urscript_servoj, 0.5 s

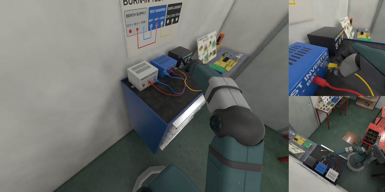R joints -48 41 63 22 56, 560 612 1006, -8 66 -74, 99 11 0, 3, tips 15 35 124, 16 60 125, 7 45 63. Torso joints 493. Base. Head 55 50. Camera -16 236 1441, 37 53 -77, 82 -57 0
servoj([-0.8393, 0.7216, 1.1082, 0.3770, 0.9799])
rq_move(247)
set_thumb([0.015, 0.035, 0.124])
set_index([0.016, 0.060, 0.125])
set_middle([0.007, 0.045, 0.063])
set_torso([0.493])
set_base([0.000, 0.000, 0.0000])
set_head([0.9601, 0.8713])

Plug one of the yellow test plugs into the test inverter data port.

servoj([-0.8314, 0.7022, 1.1388, 0.3667, 0.9809])
rq_move(255)
set_thumb([0.017, 0.039, 0.123])
set_index([0.017, 0.054, 0.124])
set_base([0.000, 0.000, 0.0008])
set_head([0.9583, 0.8708])
